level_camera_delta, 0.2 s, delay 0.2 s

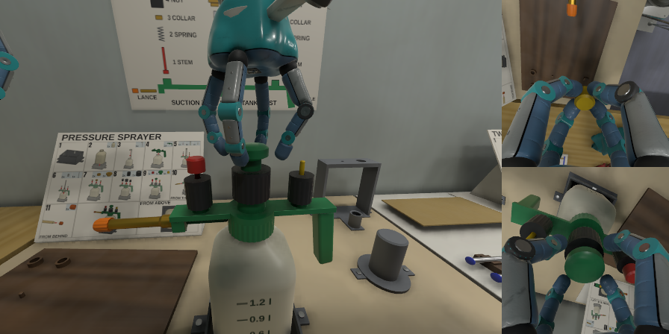R 1 36 191, 0 100 -1, -95 0 31, 51, tips 0 -33 123, 32 0 123, 0 32 123, -32 0 123. L -240 -10 140, 0 100 -1, 85 0 -53, 13, tips 0 12 123, 13 0 122, 0 -15 122, -14 0 122. Base. Head -2 17. Camera 321, 0 30 95, 100 0 0

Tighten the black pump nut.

R500523501500483500499t500501500i500500499m500500500r500500500 L500500500500500500487t499485491i482498489m496523486r522498486 B500500500 E500500
